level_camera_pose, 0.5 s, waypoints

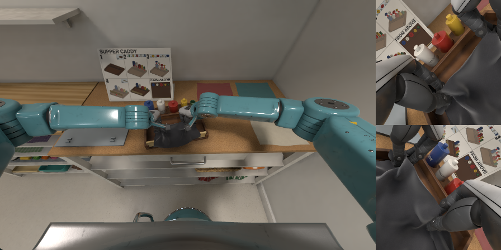R -7 473 371, 0 100 0, -59 0 81, 0, tips 17 42 126, 26 51 126, 3 46 125. L -140 473 349, 0 100 0, 5 0 -100, 0, tips 19 -41 125, 25 -52 126, 5 -44 124. Base. Head 0 52. Camera 1358, 0 79 62, 100 0 0
R498618343500600500441500581000t500500500i500500500m500500500 L465618337500600500505500400000t500500500i500500500m500500500 B500500500 E500500

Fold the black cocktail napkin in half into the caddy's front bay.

R498618344500600500441500581000t500527489i494483493m501494497 L465619338500600500505500400000t498477490i495516493m500505497 E499500
